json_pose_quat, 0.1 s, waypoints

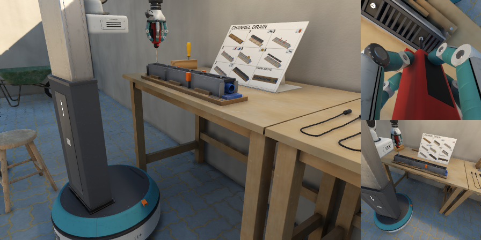R 389 -31 1079, -2 0 -100, 49 87 -1, 39, tips 0 -26 146, 27 -9 146, 17 23 147, -17 23 146, -27 -9 146. Base. Camera -493 -1157 1100, 65 68 -34, 72 -69 -1
{"arm": {"position": [0.389, -0.031, 1.079], "rotation": [0.011, -0.255, -0.967, 0.000], "gripper": 0.039, "thumb": [0.000, -0.026, 0.146], "index": [0.027, -0.009, 0.146], "middle": [0.017, 0.023, 0.147], "ring": [-0.017, 0.023, 0.146], "little": [-0.027, -0.009, 0.146]}, "base": [0.000, 0.000, 0.000]}

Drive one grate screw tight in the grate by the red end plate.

{"arm": {"position": [0.388, -0.031, 1.078], "gripper": 0.024, "thumb": [0.000, -0.004, 0.133], "index": [-0.004, 0.003, 0.125], "middle": [-0.001, -0.005, 0.128], "ring": [0.003, 0.008, 0.134], "little": [0.001, -0.009, 0.132]}, "base": [0.001, 0.000, 0.000]}
